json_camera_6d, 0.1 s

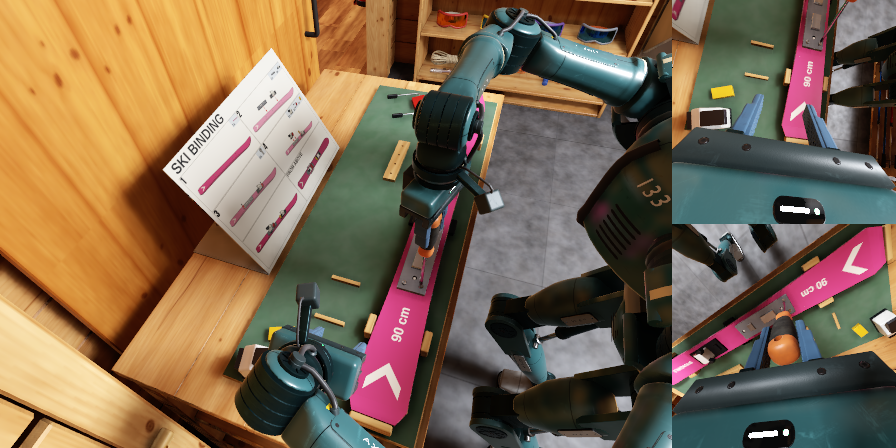R 146 11 657, 8 64 76, -63 63 -46, 33. L 3 172 606, 30 5 95, 92 26 -30, 56. Base. Camera 745, -7 -63 -77
{"right": {"position": [0.146, 0.011, 0.657], "rotation": [0.774, 0.441, -0.455, -0.628, 0.627, -0.461], "gripper": 0.033}, "left": {"position": [0.003, 0.172, 0.606], "rotation": [0.265, -0.963, -0.036, 0.917, 0.264, -0.300], "gripper": 0.056}, "base": [0.000, 0.000, 0.000]}

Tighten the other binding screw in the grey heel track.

{"right": {"position": [0.147, 0.015, 0.661], "rotation": [0.919, 0.246, -0.308, -0.385, 0.728, -0.567], "gripper": 0.000}, "left": {"position": [0.003, 0.172, 0.606], "rotation": [0.266, -0.963, -0.036, 0.917, 0.264, -0.300], "gripper": 0.056}, "base": [0.000, 0.000, 0.000]}
